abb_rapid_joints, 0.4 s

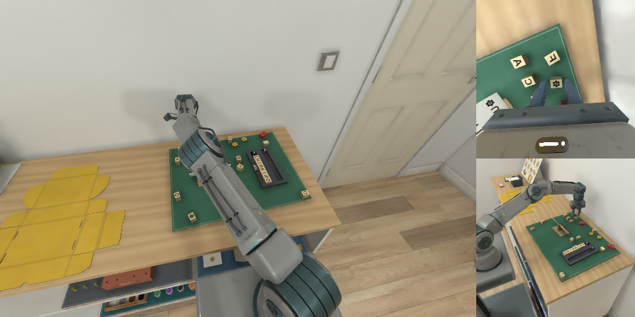R joints -28 74 -40 39 45 75 -76, 751 212 60, 2 8 -100, 98 -22 0, 36. Torso joints 507. Base. Camera 2 134 719, 68 -14 -72, -20 -98 0
MoveAbsJ [-27.6,73.5,-40.3,38.9,44.5,74.8,-75.5], vmax, fine, tool0;
g_MoveTo 35.9;
Set_torso [507.2];
Set_base [0.0,0.0,0.0];

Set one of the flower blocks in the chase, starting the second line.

MoveAbsJ [-27.4,74.5,-39.9,38.7,44.5,73.9,-75.6], vmax, fine, tool0;
